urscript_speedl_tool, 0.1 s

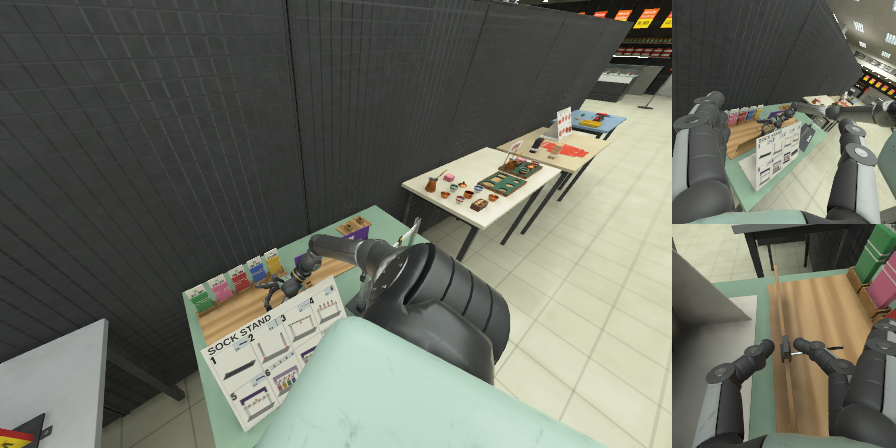R -247 781 450, -67 57 -47, -57 1 82, 21, tips 0 -20 145, 23 99 133, 0 19 147, -23 102 129. L -425 295 -22, 22 7 97, 91 -38 -18, 126, tips 0 76 145, 23 -74 147, 0 -74 147, -23 -74 147. Base. Head -60 40. Camera 892, 0 64 77, 100 0 0

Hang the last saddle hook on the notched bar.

speedl(in_tool([0.000, 0.000, 0.000, 0.00, 0.00, 0.00]), a=5) # right
rq_move(217) # right
set_thumb([0.000, 0.021, 0.000]) # right
set_index([0.000, 0.000, 0.000]) # right
set_middle([0.000, -0.022, 0.000]) # right
set_ring([0.000, 0.000, 0.000]) # right
speedl(in_tool([0.000, 0.000, 0.000, 0.00, 0.00, 0.00]), a=5) # left
rq_move(0) # left
set_thumb([0.000, 0.000, 0.000]) # left
set_index([0.000, 0.000, 0.000]) # left
set_middle([0.000, 0.000, 0.000]) # left
set_ring([0.000, 0.000, 0.000]) # left
set_base([0.000, 0.000, 0.00])
set_head([0.00, 0.00])
